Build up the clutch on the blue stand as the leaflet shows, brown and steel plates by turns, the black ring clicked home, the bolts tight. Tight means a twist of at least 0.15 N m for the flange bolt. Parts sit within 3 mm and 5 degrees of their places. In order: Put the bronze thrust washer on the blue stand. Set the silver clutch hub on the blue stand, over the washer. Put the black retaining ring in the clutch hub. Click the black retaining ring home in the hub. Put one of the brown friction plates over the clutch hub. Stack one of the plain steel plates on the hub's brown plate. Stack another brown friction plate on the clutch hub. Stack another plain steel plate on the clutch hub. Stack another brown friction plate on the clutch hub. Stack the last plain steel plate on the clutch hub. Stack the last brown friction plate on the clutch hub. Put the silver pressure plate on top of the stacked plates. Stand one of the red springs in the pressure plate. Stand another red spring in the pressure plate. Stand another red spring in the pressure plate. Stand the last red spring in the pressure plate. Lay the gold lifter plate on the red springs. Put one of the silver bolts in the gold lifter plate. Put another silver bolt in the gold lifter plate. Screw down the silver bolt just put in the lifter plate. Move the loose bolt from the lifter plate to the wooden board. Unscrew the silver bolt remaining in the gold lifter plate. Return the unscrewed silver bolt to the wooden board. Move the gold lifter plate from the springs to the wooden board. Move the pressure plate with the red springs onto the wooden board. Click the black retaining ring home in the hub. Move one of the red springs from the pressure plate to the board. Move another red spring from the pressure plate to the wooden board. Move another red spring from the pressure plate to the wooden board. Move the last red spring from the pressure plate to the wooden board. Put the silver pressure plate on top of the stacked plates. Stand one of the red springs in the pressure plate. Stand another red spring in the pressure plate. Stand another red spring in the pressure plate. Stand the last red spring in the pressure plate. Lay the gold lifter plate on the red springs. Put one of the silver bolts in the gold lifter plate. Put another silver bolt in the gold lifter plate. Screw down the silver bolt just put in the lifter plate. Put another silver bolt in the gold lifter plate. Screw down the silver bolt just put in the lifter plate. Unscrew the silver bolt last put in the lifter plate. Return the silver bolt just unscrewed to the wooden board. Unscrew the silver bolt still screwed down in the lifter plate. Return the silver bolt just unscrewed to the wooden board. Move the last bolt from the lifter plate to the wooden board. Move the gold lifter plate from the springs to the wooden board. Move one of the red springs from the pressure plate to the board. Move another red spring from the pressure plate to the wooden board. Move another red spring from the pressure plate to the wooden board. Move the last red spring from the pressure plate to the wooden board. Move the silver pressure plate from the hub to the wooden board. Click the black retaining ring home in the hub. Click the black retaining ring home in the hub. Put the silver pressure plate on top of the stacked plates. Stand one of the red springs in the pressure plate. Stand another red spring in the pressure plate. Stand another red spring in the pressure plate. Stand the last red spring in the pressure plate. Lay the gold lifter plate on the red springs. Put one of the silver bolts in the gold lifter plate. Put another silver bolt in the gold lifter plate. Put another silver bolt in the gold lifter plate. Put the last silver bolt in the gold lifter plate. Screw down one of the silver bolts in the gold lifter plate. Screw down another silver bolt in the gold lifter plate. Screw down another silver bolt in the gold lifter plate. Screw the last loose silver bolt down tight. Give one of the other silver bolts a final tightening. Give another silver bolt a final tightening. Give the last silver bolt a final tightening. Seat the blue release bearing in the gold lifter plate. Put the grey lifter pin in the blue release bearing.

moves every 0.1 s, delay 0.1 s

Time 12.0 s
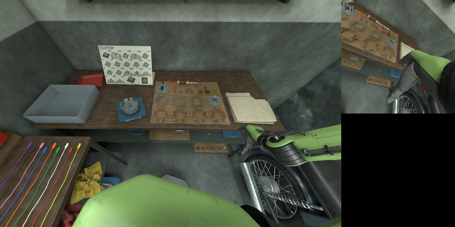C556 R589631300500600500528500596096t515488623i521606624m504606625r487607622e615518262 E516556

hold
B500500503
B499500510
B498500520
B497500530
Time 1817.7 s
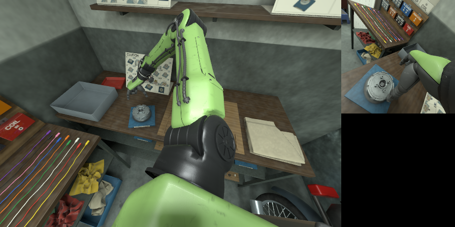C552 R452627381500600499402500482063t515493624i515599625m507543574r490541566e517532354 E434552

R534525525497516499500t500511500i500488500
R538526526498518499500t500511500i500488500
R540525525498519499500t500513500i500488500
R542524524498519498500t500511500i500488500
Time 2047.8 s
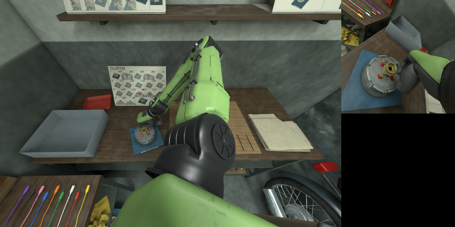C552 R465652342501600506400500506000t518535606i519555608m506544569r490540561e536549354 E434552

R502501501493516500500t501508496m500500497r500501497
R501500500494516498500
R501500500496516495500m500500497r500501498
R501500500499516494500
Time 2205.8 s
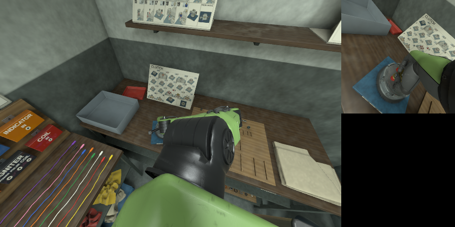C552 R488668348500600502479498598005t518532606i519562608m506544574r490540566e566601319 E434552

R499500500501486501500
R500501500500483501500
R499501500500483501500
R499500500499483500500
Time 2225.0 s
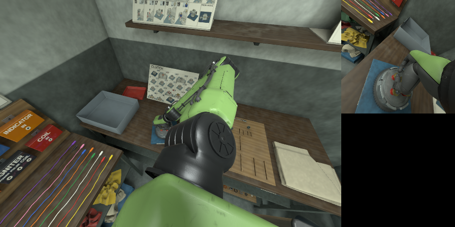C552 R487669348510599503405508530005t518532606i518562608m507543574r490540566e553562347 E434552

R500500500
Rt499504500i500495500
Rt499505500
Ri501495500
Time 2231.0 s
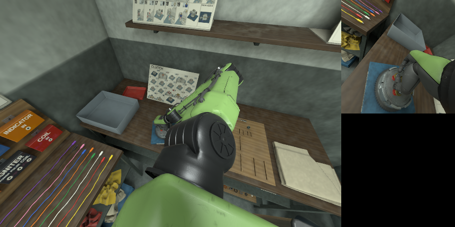C552 R487669348506600501410505543005t517532606i518562608m506544574r490540566e557566344 E434552

R500500499500490498500
hold
hold
R500499500t500504500i500496500
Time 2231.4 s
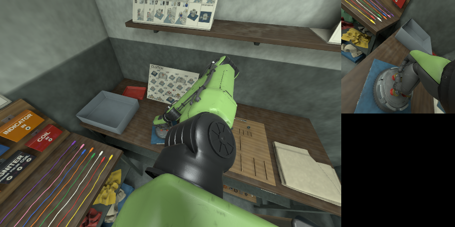C552 R487669348509600503405508529005t517532606i518562608m506544574r490540566e553562347 E434552

Ri500495500
Rt500504500
Rt500498500i500495500
Ri500495500
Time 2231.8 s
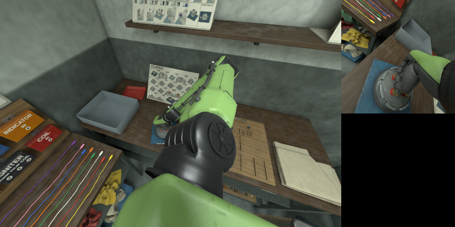C552 R487669348509600503405508529000t517535606i518558608m506544574r490540566e552562347 E434552

Ri500497499
Rt501502499i501498498m500500499
Rt501506497i501495496m500500497r500500497
Rt501508497i501493496
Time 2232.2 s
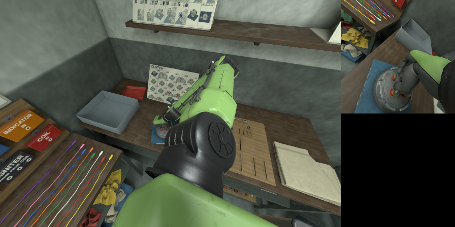C552 R487669348509600503405508529001t517533606i519555608m506544574r490540566e553562347 E434552

Ri501493496m500500497r500500497
R500500500500501500500i502492495m500500497r500500497
R501500500500507501500m500500497
R501500500499513503500m500500497r500500497
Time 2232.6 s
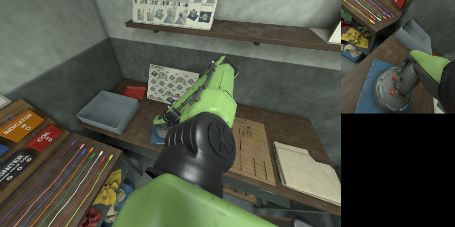C552 R487669348509600503405508530000t518535606i519556608m506544570r490540562e552562347 E434552

R501500500499515504500m500500497r500501497
R501500500500516504500
R501500500500516503500m500500497r500501498
R501500500500516503500
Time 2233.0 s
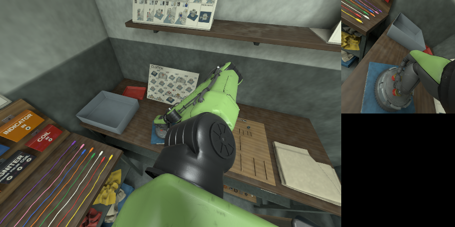C552 R487669348505600501413504549000t518535606i520556608m506544567r490541558e558567343 E434552

R501500499500516503500m500500497r500501498
R501500499501516503500
R501500499501516503500
R501500500501516502500i501491495m500501499r500501499
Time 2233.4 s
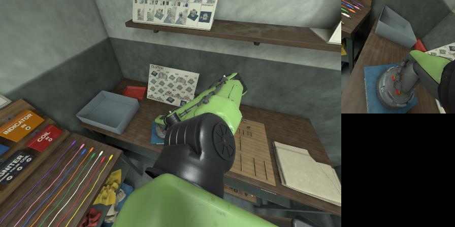C552 R488669348501600500427500569000t518535606i520556608m506544563r490542556e564575337 E434552

R501500500501515502500
R501499500501515501500
R501499500501516500500
R501499500501516500500
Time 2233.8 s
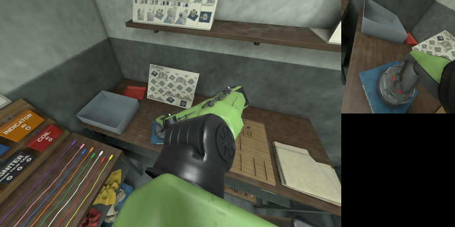C552 R488668348498600501445498584000t518536606i520556609m506545563r490543555e568584330 E434552

R501499500501516500500
R501499500500515500500t500505498i500493496
R501500499500509500500t500502499i500498498
Rt500499500i500501500
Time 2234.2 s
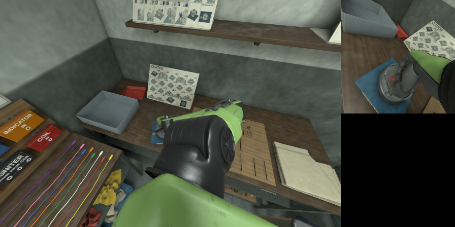C552 R488668348499600502466497594000t518536606i520556609m506545562r490543555e568595323 E434552

R501499500t500497500i500502500
R501499500500500500500t500495501i500503500
Rt500497500i500503500
Rt500499500
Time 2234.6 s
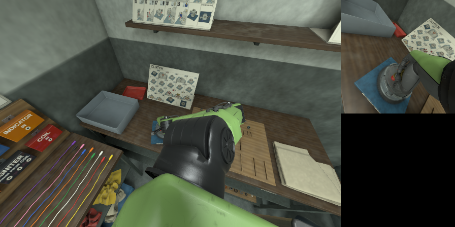C552 R488668348499600502469497595003t518534606i520559609m506545562r490543555e567596322 E434552

R499500501i500503500m500499503r500499503
Ri499502499m500499507r500498506
Ri499501499m500499509r500497507
Ri499500499r500498506
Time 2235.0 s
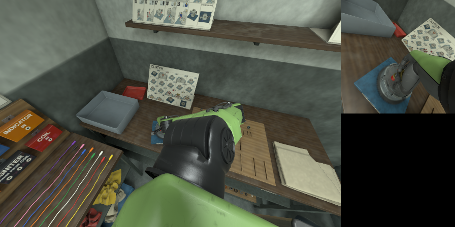C552 R488668348499600502469497595005t518533606i519562609m506544565r490542558e567596322 E434552

Rm500500505r500500505
hold
R500500500500499500500r500500502
R499500500500494500500
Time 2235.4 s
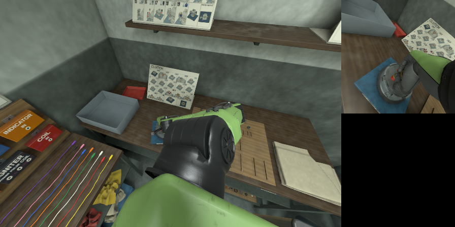C552 R488668348499600502469497595005t518533606i519562608m506543573r490540565e567596322 E434552

R499500500500487500500
R499500500500484500500
R499500500500484500500
R499500500499484499500
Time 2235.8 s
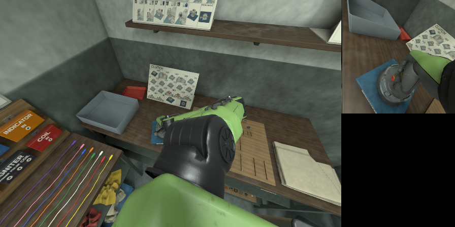C552 R488668348498600503454497589005t518533606i519562608m506543574r490540566e568590326 E434552

R500500500499484499500
R500500500499485499500m500500501
R499500499499485498500
R500500499499484498500
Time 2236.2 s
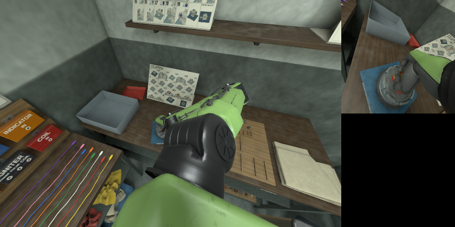C552 R487669348499600501435499576005t518533606i519562608m506543574r490540566e566579334 E434552

R500500500499484497500
R499500500499484497500
R499500500500484497500
R499499500500484496500
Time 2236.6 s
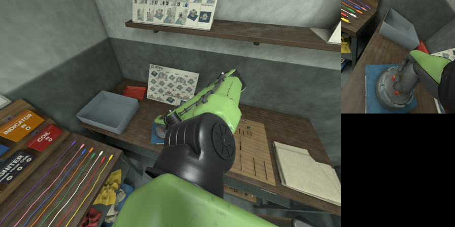C552 R487669348503600500418503558005t518533606i519562608m506543574r490540566e561570341 E434552

R500499499501485496500
R499500499501485497500
R500500500501485497500
R500499500501491498500
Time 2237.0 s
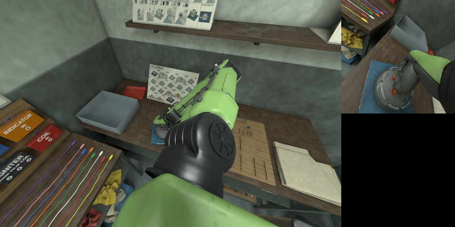C552 R487669348508600503407507537005t518533606i519562608m506543574r490540566e555564346 E434552

R500499500500497499500
hold
Rt500504500i500496500
Ri500495500
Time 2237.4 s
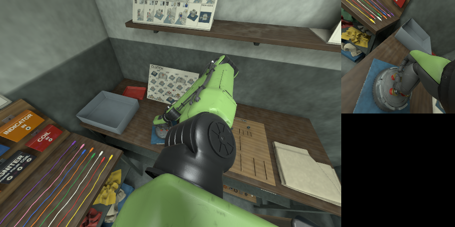C552 R487669348510599504405508529005t518533606i519562608m506543574r490540566e552562347 E434552

hold
Ri500495500
Rt499497500i500495500
Rt499498500i500499499
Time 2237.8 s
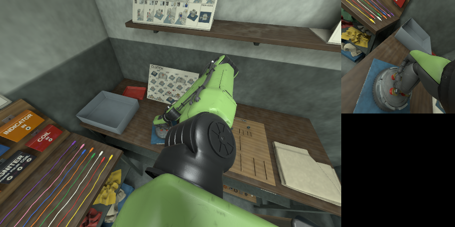C552 R487669348510599504405508529000t518536606i518557608m506543574r490540566e552562347 E434552

Rt500502498i501497497m500500498r500500499
Rt501506497i501495496m500500497r500500497
Rt501507497i501494496m500500497
R500500499t501507497i501492496m500500497r500500497
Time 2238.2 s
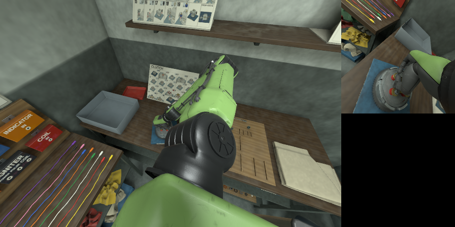C552 R487669348510599504405508529000t517535606i519556607m506543573r490540565e552562347 E434552

Rm500500497r500500497
Rm500500497
R500500499500501500500m500500497r500500497
R500500499500507502500m500500497r500501497
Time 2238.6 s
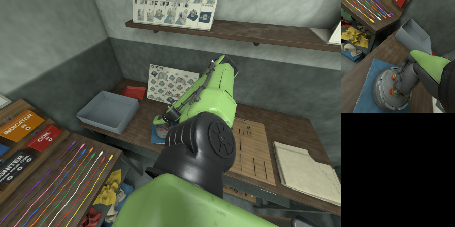C552 R487669348510599504405508529000t518535606i519556608m506543569r490540561e552562347 E434552

R501500500499514503500
R501500500499517504500m500500497r500501498
R501500499499517504500
R501501499500517504500m500501497r500501498
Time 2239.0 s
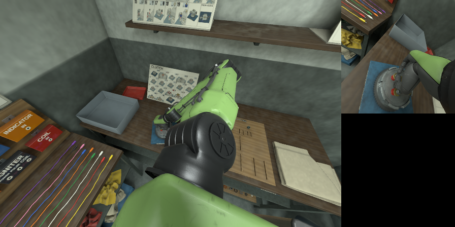C552 R487669348507600501411505545000t518535606i519556608m506543566r490541558e556566344 E434552

R501501500500517504500
R501500499500517503500
R501500499501517503500
R500501499501517503500
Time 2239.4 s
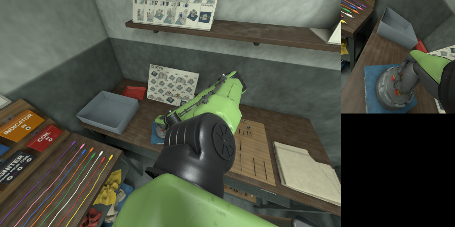C552 R487669348501600500425501566000t518535606i519556608m506544563r490542556e563573338 E434552

R500500499501517502500
R500500500502517501500
R500500500501517500500
R500500500501517500500
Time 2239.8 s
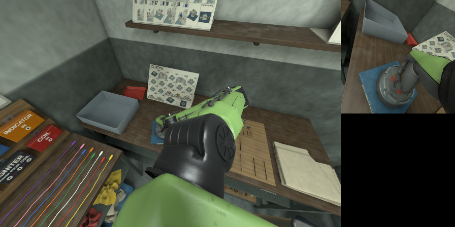C552 R488669348498600502444498583000t518535606i519556608m506544563r490542556e568585330 E434552

R500500500500517500500
R501499500500517500500
R501499500500516499500t500505498i501494497r500501500
R500499500500510499500t500502499i501498499
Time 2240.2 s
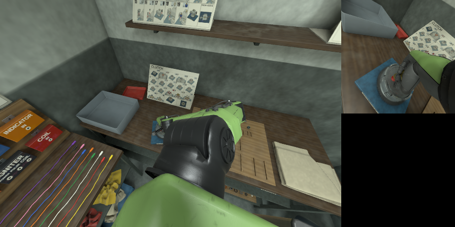C552 R488669348499600502467497594000t518536606i519556608m506544563r490542556e568596322 E434552

Rt500499500i500501500r500499500
Rt500497500i500502500r500499500
Rt500496500i499504500
R500500500t500498500i499505500m500499502r500500502
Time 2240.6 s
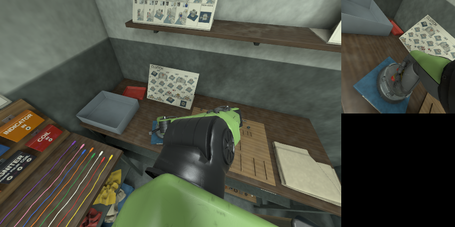C552 R488668348500600502476498597001t518535606i519557608m506544563r490542556e566600320 E434552

Rm500499506r500499505
Rr500499507
Rt500500501m500500506
Rm500500506r500499505
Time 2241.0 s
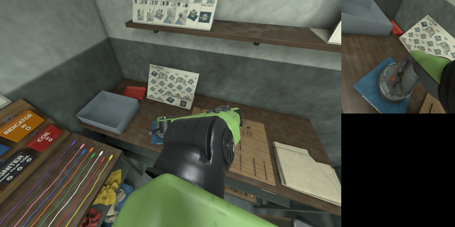C552 R488669348500600502475498597005t518533606i518562608m506543568r490541561e566600320 E434552

Ri500499500m500500502
Rm500500502r500500502
Rm500500502
R500500500500499500500
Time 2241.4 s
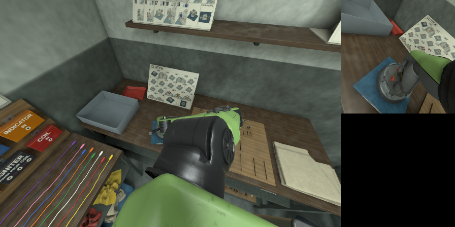C552 R488669348500600502475498597005t518533607i518561608m506543572r490540566e566600320 E434552

R500500500500493501500
R499500500500487501500
R499500500500483501500
R499500500500483500500
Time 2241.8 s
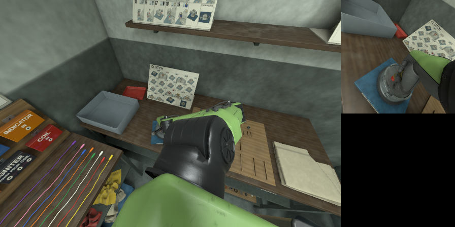C552 R488669348499600503463497593004t518533607i518561608m506543574r490540566e567596322 E434552

R499501500500483500500
R499501499499483500500
R500500499499483499500
R500500499499483499500
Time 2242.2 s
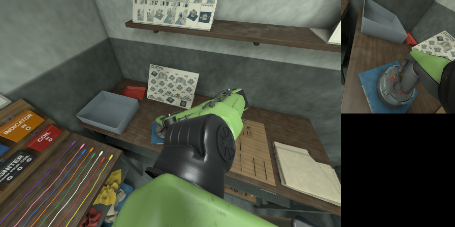C552 R487669348499600502440498580004t518533607i518561608m506543574r490540566e568585330 E434552

R500500500499483498500
R500500500499483497500
R499500500499483497500
R499500500499483497500
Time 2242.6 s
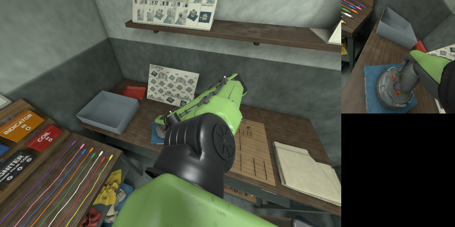C552 R487669348502600500422501562004t518533607i518561608m506543574r490540566e563574338 E434552

R499500500500484497500
R499500499500484496500
R500500499500483496500
R499500499501484497500
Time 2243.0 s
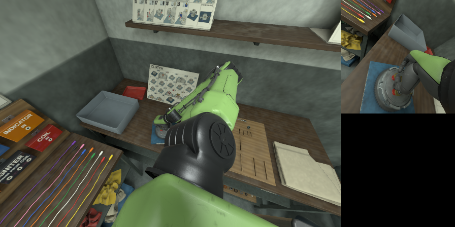C552 R487669348507600501409506541004t518533607i518561608m506543574r490540566e557566344 E434552

R499499500501490498500
hold
hold
Rt500504500i501495500
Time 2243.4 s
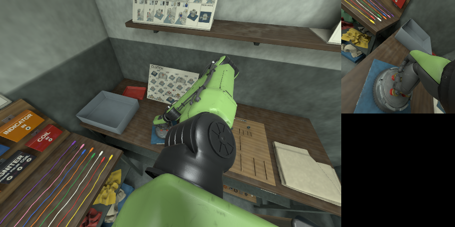C552 R487669348509600503405508529004t518533607i518561608m506543574r490540566e553562347 E434552

hold
Rt500504500i501494500
Rt500498500i501494500
Rt500499499i500498499
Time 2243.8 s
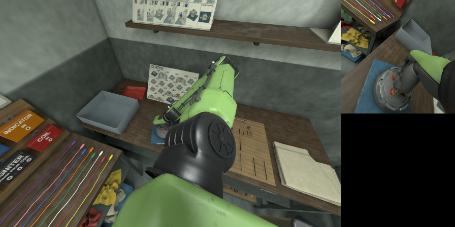C552 R487669348509600503405508529000t518535607i519557609m506543574r490540566e552562347 E434552

Rt500502498i500496497m500500499r500500499
Rt500505497m500500497r500500497
Rt501506497i501494497
R501500500500501500500t500506497m500500497r500500497
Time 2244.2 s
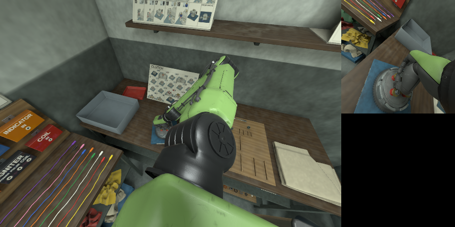C552 R487669348509600503405508529000t518535606i519556608m507543572r490540564e553562347 E434552

R501500500499507501500t501507497i502493496m500500497r500500497
R501500500499513503500i502492496m500500497
R501501500500515504500t501508497i502491495m500500497r500500497
R501500500500516504500m500500497r500501497
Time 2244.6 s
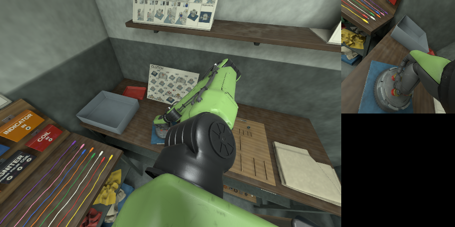C552 R487669348507600501409506541000t518535606i520556608m507543569r490540561e555564346 E434552

R501500500500516503500
R501501500500516503500m500500497r500501498
R500501499500516503500
R501501500501516503500
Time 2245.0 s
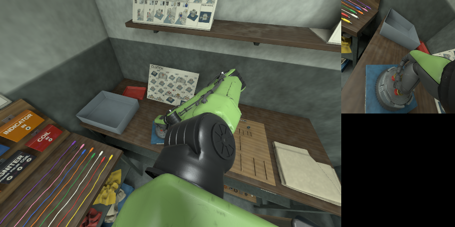C552 R487669348502600500421502562000t518535606i521556609m507543565r490542557e561571341 E434552

R501501500501516503500m500501498r500501499
R500501500501516502500
R500500500501516501500
R501500500501516501500
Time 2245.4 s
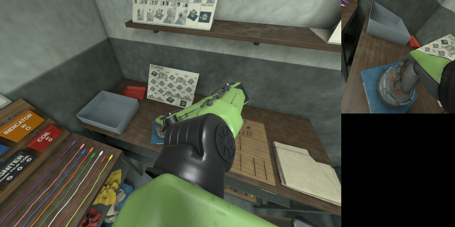C552 R487669348499600501438498579000t518536606i521556609m507544563r490543556e566580333 E434552

R500500500501516501500
R500500500501516500500
R501500500500516500500
R501500500500515500500t501505498i499492495m500501500
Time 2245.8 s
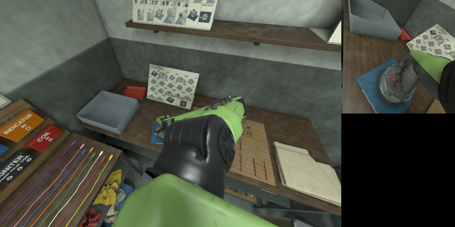C552 R488669348498600502459497591000t518536606i521556609m507544563r490543556e568591326 E434552

R500500501500509499500t500502499i499497498m500501500
Rt500499500i501501500m500499500
Rt500498500i502502500m500499500
Rt500495502i501504500
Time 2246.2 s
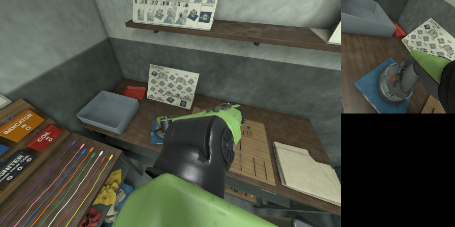C552 R488669348499600503469497595000t518536606i521556609m507544563r490543556e567598321 E434552

R500499500t500496500
Rt499499500i499504500m500500503r500499502
Ri498503499m500500506r500499505
Ri498501499m500499507r500499505
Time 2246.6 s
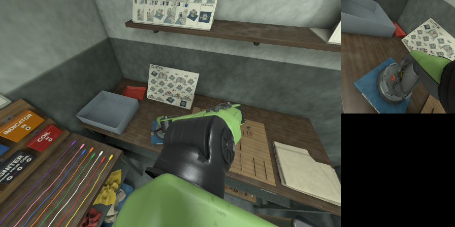C552 R488669348499600503469497595005t518532606i521561609m507544564r490542557e567597322 E434552

R500500500m500500506r500499506
Ri499500500m500500505r500499505
Ri499500500m500500504
hold
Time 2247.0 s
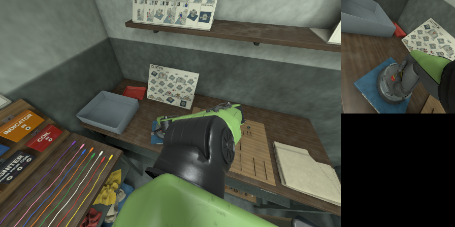C552 R488669348499600503469497595005t517533606i519562608m507543572r490541565e567597322 E434552

R500500500500499500500r500500501
R499500500500494501500
R499500500500488501500
R499500500500484500500
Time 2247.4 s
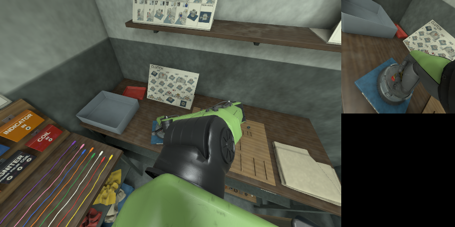C552 R488669348498600503463497593005t517533606i518562608m507543574r490540566e568595323 E434552

R499501500500484500500
R499501500499484500500
R500500499499484499500
R500500499499484499500
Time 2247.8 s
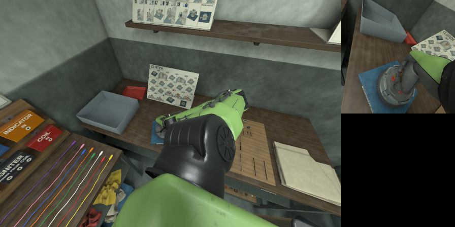C552 R487669348498600502442498581005t517533606i518562608m507543574r490540566e568585330 E434552

R500500500499485498500
R500500500499485498500
R499500500499484497500
R499500500499484497500
